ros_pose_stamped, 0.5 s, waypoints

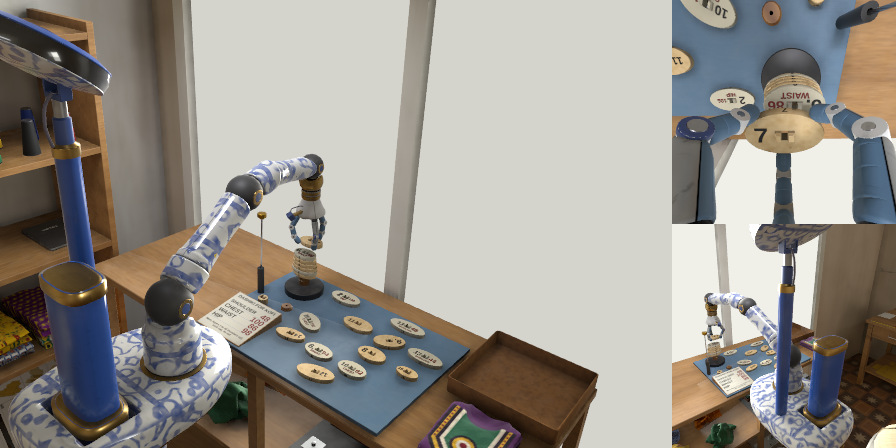R 666 98 1047, 1 -1 -100, 51 86 0, 60, tips 0 -37 147, 33 19 146, -34 19 146. Base. Camera -684 -1087 1960, 70 57 -43, 64 -77 4
pose: {position: {x: 0.6662, y: 0.0983, z: 1.0471}, orientation: {x: 0.264, y: 0.964, z: -0.003, w: 0.006}}
gripper: {position: 0.0596}
thumb: {thumb_x: 0.0000, thumb_y: -0.0368, thumb_z: 0.1467}
index: {index_x: 0.0327, index_y: 0.0192, index_z: 0.1463}
middle: {middle_x: -0.0337, middle_y: 0.0189, middle_z: 0.1464}
base: {forward: 0.0000, left: 0.0000, turn_left: 0.000}

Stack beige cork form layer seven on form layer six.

pose: {position: {x: 0.6525, y: 0.1110, z: 1.0225}, orientation: {x: 0.256, y: 0.967, z: -0.003, w: 0.006}}
gripper: {position: 0.0446}
thumb: {thumb_x: 0.0000, thumb_y: -0.0318, thumb_z: 0.1455}
index: {index_x: 0.0261, index_y: 0.0157, index_z: 0.1451}
middle: {middle_x: -0.0262, middle_y: 0.0153, middle_z: 0.1451}
base: {forward: 0.0001, left: 0.0000, turn_left: 0.000}
